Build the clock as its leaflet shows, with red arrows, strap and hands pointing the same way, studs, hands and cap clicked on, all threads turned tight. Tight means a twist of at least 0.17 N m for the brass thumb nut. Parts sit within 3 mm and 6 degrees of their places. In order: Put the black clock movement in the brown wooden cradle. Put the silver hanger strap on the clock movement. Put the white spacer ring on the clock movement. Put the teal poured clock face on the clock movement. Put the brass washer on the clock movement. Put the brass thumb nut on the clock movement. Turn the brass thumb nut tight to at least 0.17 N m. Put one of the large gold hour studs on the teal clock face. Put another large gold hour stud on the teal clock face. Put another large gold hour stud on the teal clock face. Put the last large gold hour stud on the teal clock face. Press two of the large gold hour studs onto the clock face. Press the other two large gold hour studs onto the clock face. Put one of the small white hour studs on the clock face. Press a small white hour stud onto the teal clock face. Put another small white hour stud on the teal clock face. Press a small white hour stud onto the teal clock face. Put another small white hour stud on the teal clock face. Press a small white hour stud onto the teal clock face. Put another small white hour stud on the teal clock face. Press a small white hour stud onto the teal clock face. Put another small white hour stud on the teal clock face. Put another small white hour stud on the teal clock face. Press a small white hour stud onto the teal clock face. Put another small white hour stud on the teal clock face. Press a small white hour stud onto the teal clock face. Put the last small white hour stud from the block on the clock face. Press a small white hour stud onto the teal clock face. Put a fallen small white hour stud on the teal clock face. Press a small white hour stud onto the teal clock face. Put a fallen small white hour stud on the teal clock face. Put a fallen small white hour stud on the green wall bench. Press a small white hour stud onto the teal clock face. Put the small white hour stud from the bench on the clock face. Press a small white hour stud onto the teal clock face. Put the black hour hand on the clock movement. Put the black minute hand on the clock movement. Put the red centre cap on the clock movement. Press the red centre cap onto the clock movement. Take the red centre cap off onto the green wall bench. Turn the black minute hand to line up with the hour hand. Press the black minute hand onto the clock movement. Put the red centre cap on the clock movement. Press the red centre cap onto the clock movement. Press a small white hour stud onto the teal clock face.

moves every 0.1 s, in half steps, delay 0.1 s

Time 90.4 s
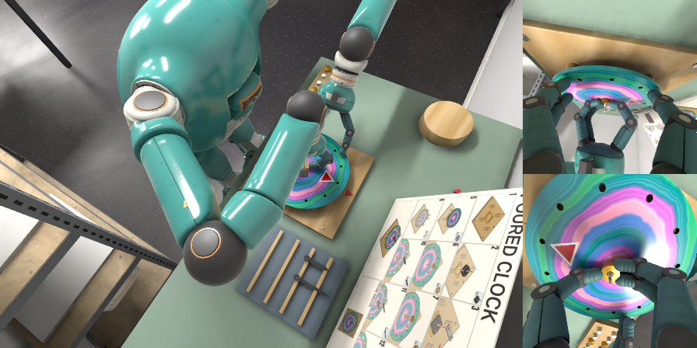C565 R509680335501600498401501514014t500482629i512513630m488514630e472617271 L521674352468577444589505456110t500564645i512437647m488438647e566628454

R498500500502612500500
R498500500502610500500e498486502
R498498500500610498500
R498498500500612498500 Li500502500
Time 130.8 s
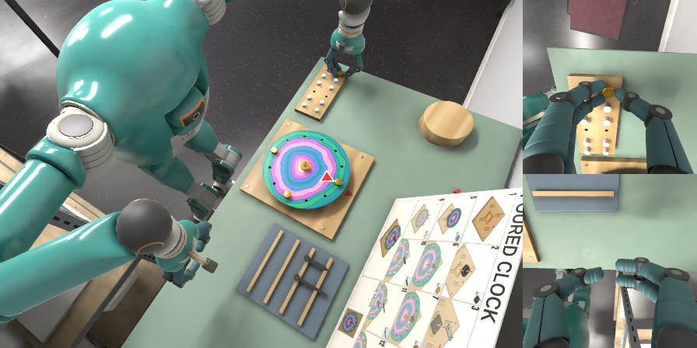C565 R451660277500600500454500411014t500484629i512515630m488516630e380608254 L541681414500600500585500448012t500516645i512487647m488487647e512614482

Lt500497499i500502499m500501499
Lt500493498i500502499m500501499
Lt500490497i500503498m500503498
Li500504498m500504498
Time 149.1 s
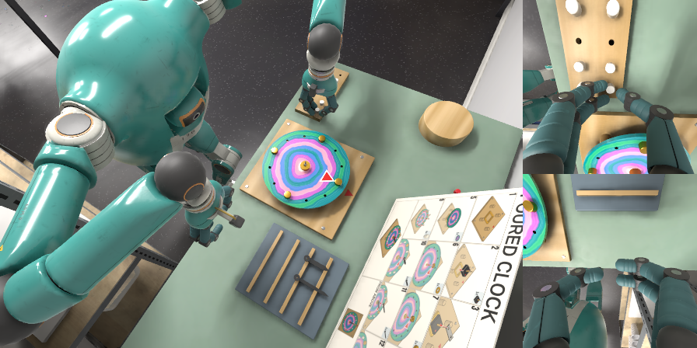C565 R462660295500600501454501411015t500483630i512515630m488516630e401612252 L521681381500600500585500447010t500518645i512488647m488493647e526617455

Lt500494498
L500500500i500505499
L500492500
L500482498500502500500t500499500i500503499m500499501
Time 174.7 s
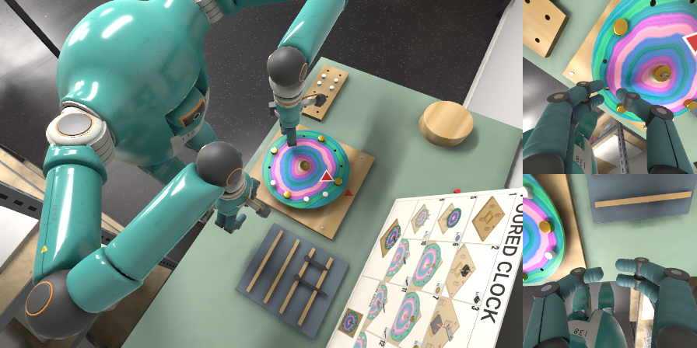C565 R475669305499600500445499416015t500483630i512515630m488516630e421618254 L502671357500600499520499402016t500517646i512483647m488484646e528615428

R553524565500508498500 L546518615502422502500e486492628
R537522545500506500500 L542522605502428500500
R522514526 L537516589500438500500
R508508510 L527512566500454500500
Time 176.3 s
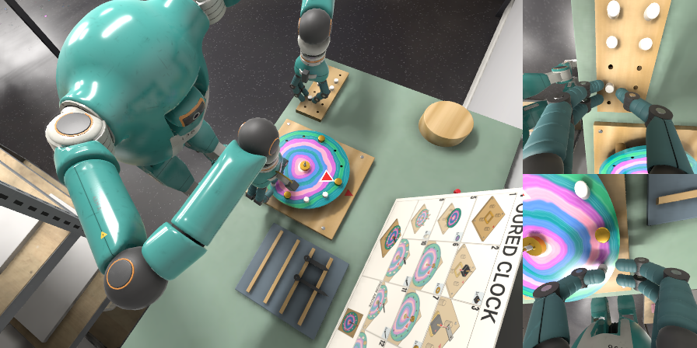C565 R488678322501600501440502420012t500486625i512515630m488516630e440624263 L517681392500600500586500449017t500517646i512483647m488484646e522616466

Rt500496507 Lt500501500
R494530490t500495510
Rt500494511
Rt500493512
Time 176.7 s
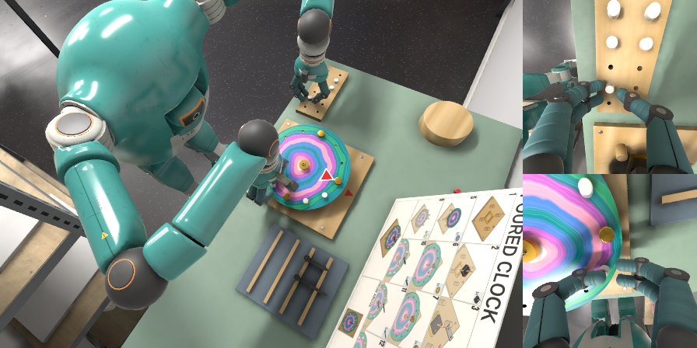C565 R488679322502600501440502420011t500487622i512515630m488516630e440625263 L517682392500600500586500449017t500517646i512484647m488484646e522616466

Rt500492510
Rt500493507 Lt500501500
hold
hold
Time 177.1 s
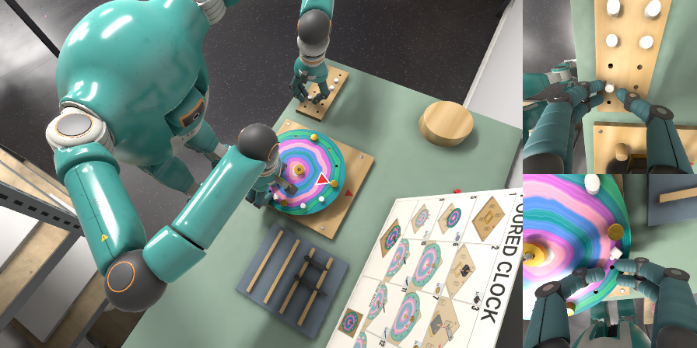C565 R487681321501600501440501420013t500486629i512515630m488516630e439626262 L516682392500600500586500449017t500518645i512484647m488484646e522616466

Rt500492506
Rt500491506
L504502500
hold
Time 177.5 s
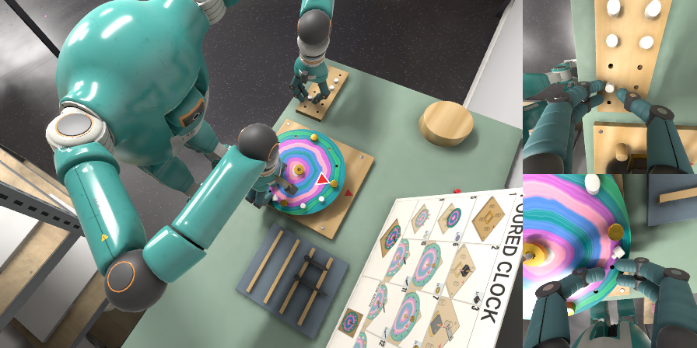C565 R487681321501600501440501420013t500485630i512515630m488516630e439626262 L516682392500600500586500449017t500518645i512484647m488484646e522616466

Rt500490505
hold
hold
R502522502t500490506
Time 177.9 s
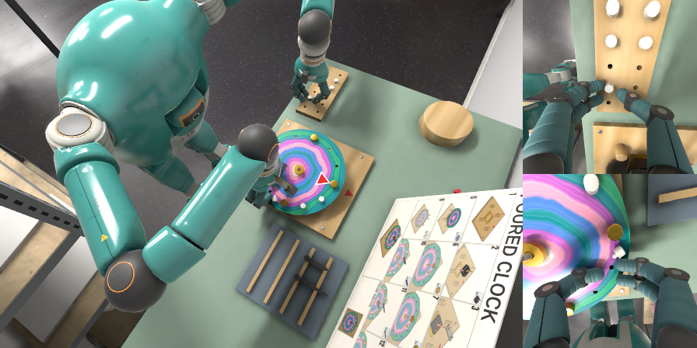C565 R487681320501600501440501420014t500484629i512515630m488516630e439626262 L517682392500600500586500449017t500518645i512483647m488484646e522616466

R502530502t500490506
R502530502
Rt500488507
Rt500488508
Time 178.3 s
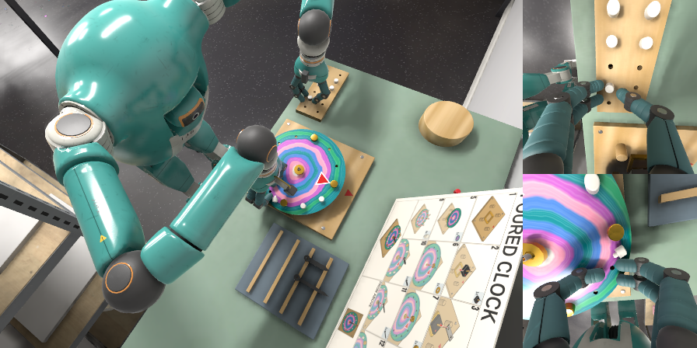C565 R487681321502600502440503420013t500485628i512515630m488516630e438627262 L517682392500600500586500449017t500518645i512484647m488484646e522616466

hold
Rt500487509
hold
Rt500486509
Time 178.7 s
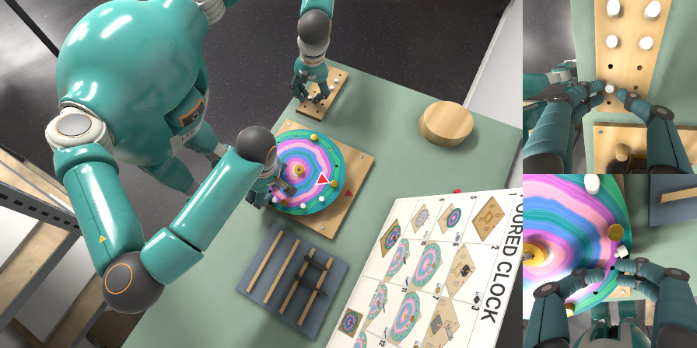C565 R487681321502600502440503420013t500485628i512515630m488516630e438627262 L517682392500600500586500449017t500518645i512484647m488484646e522616466

Lt500499500
Rt500485510 Lt500496500i500504500m500504500
Lt500495500i500505500
Rt500484510 Lt500495500i500505500m500504500
Lt500495500i500505500m500505500
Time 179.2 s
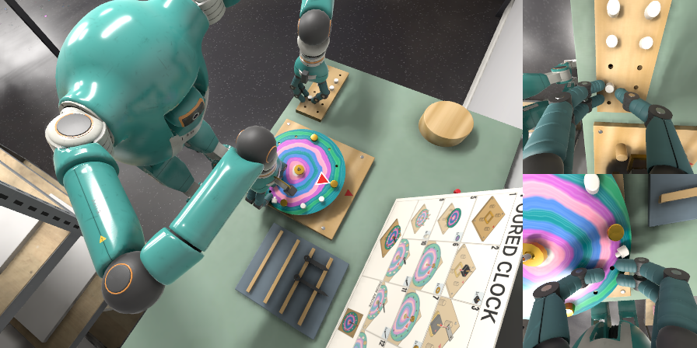C565 R487681321502600502440503420013t500485628i512515630m488516630e438627262 L516682392500600500586500449012t500515645i512486647m488486646e522616466

Rt500484511 Lt500495500i500505500
Rt500483511 Lt500501500i500501500m500505500
Lm500505500
Li500500499m500505500
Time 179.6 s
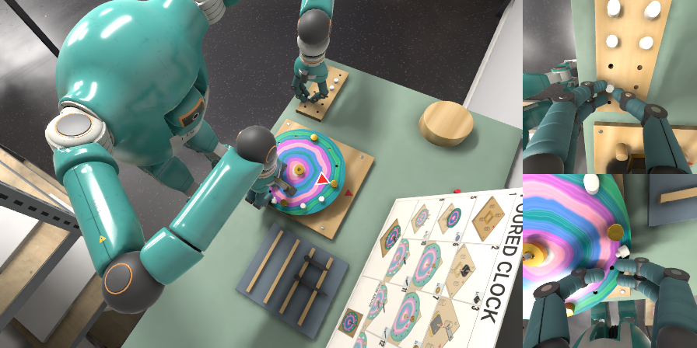C565 R487681321502600502440503420013t500485628i512515630m488516630e438627262 L516681392500600500586500449006t500512646i512488647m488491646e522616466

Rt500482511 Lt500497499i500503499m500500499
L504502498t500493498i500506498m500501499
R502524502 L504500498t500493498m500501499
R502494502t500482511 L504492500i500506498
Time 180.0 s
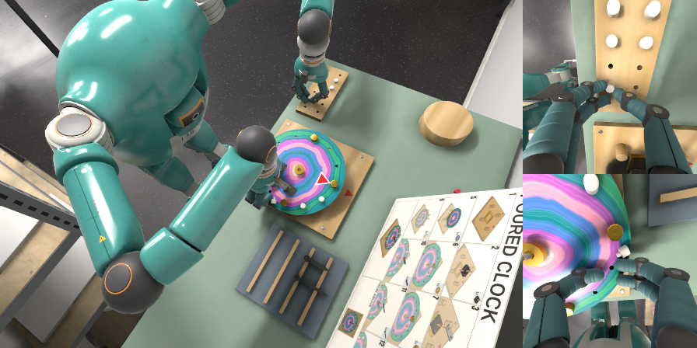C565 R487681320502600502440503420014t500484628i512515630m488516630e438627262 L516682392500600500586500449004t500512645i512488647m488494646e522616466

R500464500t500482511e508472508 L502484498500502500500
R488460488496498502500t500486507 L494476486500512500500i500507498
R470468466496496500500t500501499 L484472470500526500500
R447470443498492500500t500513493 L467474442500546500500
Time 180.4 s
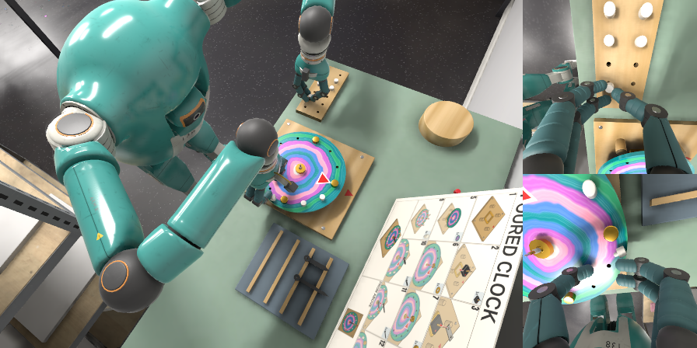C565 R486675320500600501440501420030t500468639i512515630m488516630e437622262 L517678391500600500584500446002t500511645i512488647m488495645e522615465

R431462425500488500500t500515491 L455478417500566500500e527494406
R423460415500486502500 L449484407500576500500e524496392
R423462417500488502500t500505496 L449484405500578500500e516496388
R431464425498488500500 L449484407500576500500
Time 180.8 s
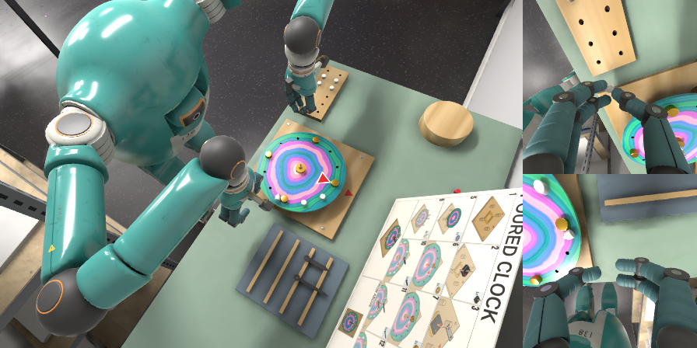C565 R472668304501600500447501415017t500481631i512515630m488516630e417617253 L508673375500600500553500415002t500511645i512488647m488495645e527614447

R439466433498490500500 L449482407500578500500
R453476451500492502500 L449484407500578500500
R472486468500494502500 L449486407498576500500
R488494484 L451496411498574500500
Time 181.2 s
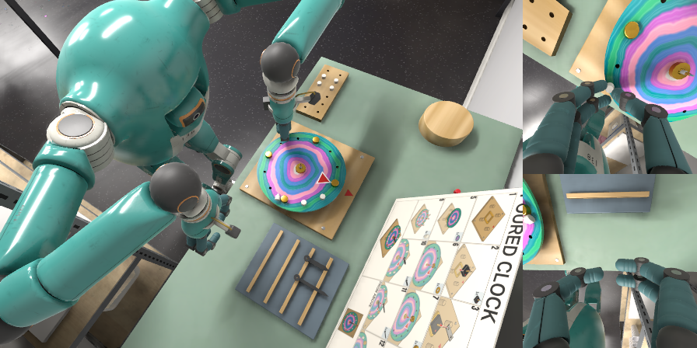C565 R459660291501600500453501412015t500483629i512515630m488516630e396612251 L496669354500600501497501400002t500511645i512488647m488495645e527614422

L457508421500566500500
L469516442500548500500
L481518466498528500500
L494512486498512500500
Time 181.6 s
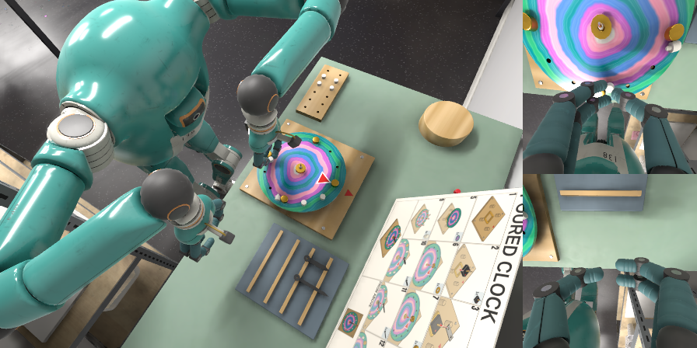C565 R458660288500600500455500411015t500483629i512515630m488516630e393612251 L487670338500600501452501412002t500511645i512488647m488495645e522616403

hold
hold
hold
hold
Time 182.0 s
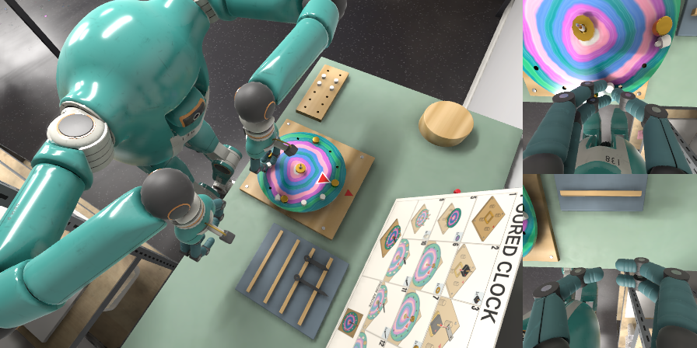C565 R458660289500600500455500411015t500483629i512515630m488516630e393612251 L486671336500600500447500415002t500511645i512488647m488495645e522617401

hold
hold
L498500502
hold
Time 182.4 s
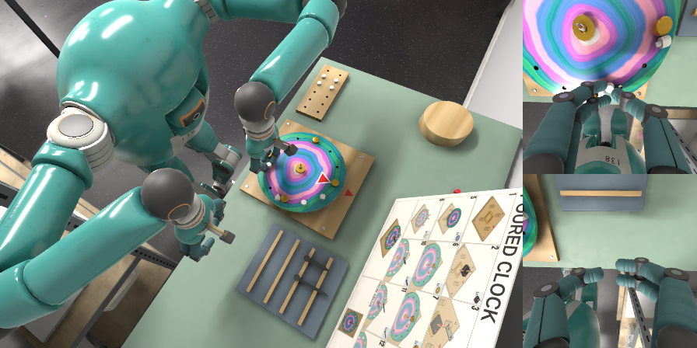C565 R458660289500600500455500411015t500483629i512515630m488516630e393612251 L486671336500600500447500415002t500511645i512488647m488495645e522617401

Lt500497499i500508497
hold
hold
L490504498
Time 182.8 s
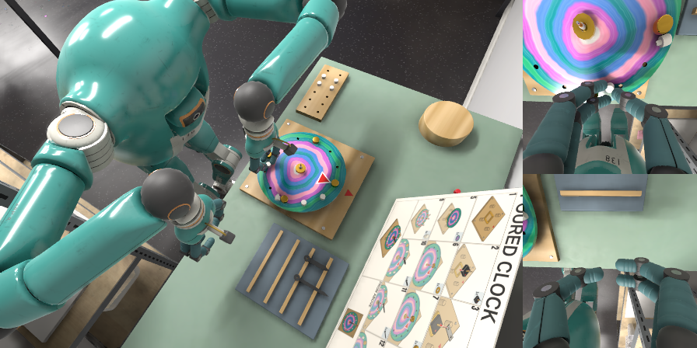C565 R458660289500600500455500411015t500483629i512515630m488516630e393612251 L486671336500600500447500415002t500511645i512489647m488495645e522617402

L480508496
L480510496
L488510496
L496512498
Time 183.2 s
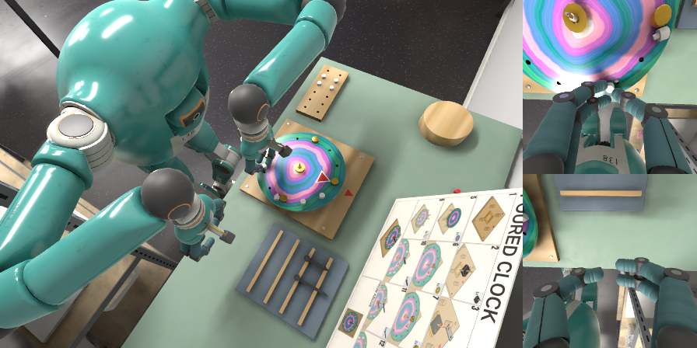C565 R458660289500600500455500411015t500483629i512515630m488516630e393612251 L483672335500600500447500415002t500511645i512489647m488495645e521618400

L498512500
L500508500
hold
hold
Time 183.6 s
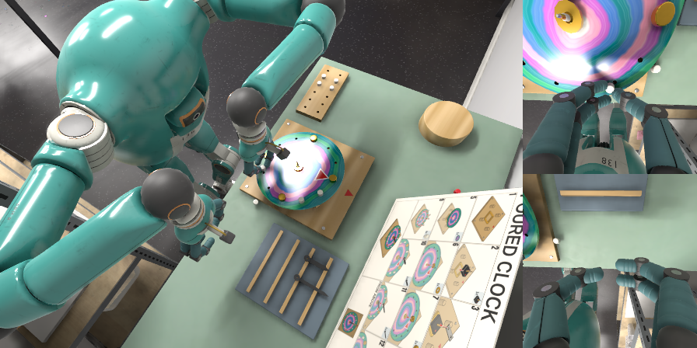C565 R458660289500600500455500411015t500483629i512515630m488516630e393612251 L482674335500600500447500415002t500511645i512489647m488495645e521619399

L500504500
hold
hold
hold
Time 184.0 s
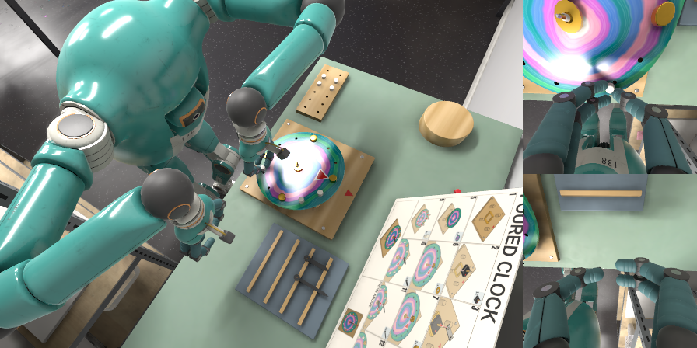C565 R458660289500600500455500411015t500483629i512515630m488516630e393612251 L482674335500600500447500415002t500511645i512489647m488495645e521619399

Li500505498
Lt500499499i500502499
Lt500501500i500499500m500499500
Lt500502500i500498500m500498500
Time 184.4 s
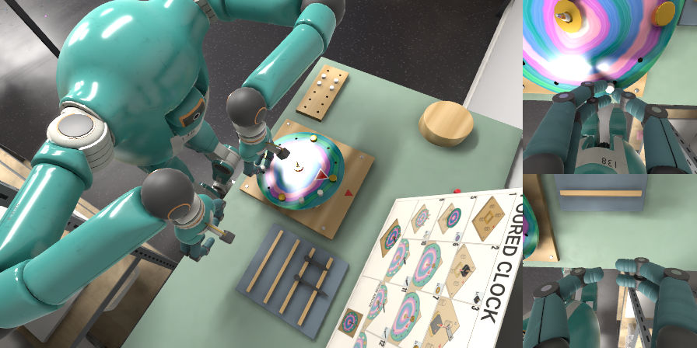C565 R458660289500600500455500411015t500483629i512515630m488516630e393612251 L482674335500600500447500415003t500511645i512489647m488495645e521619399

Lt500503500i500497500m500496500
Lt500504500i500496500m500495500
Lt500505500i500494500m500492501
Lt500503500i500494501m500492501
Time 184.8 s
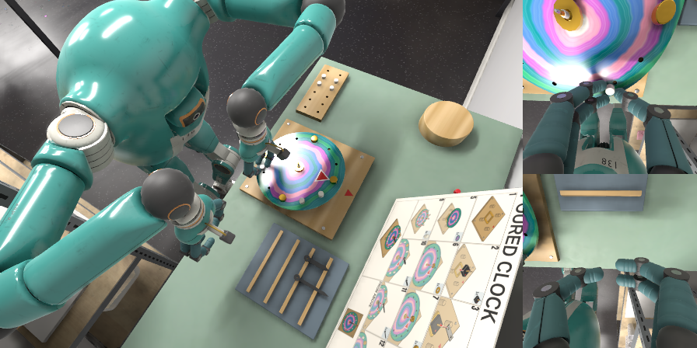C565 R458660289500600500455500411015t500483629i512515630m488516630e393612251 L482674335500600500447500415008t500515645i512487646m488492645e521619399

Li500494501
Li500494501
hold
L502494500
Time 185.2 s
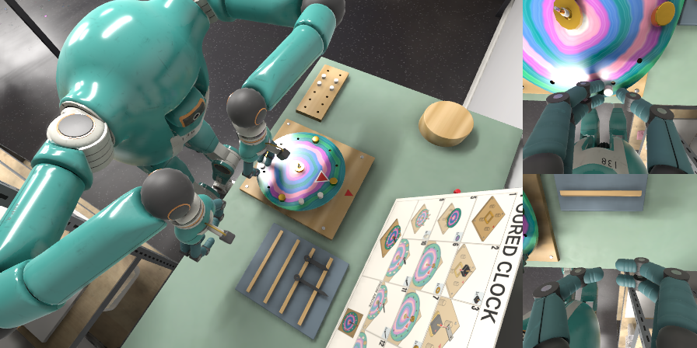C565 R458660289500600500455500411015t500483629i512515630m488516630e393612251 L482674335500600500447500415017t500518645i512484646m488484646e521619399

L502484500i500496502
R506504514500502500500 L506474508500496500500
R516510532500506500500 L512470520500488500500t500499500i500499500e506474524
R531520556500510500500e562508499 L531480550500468500500t500500501i500504499
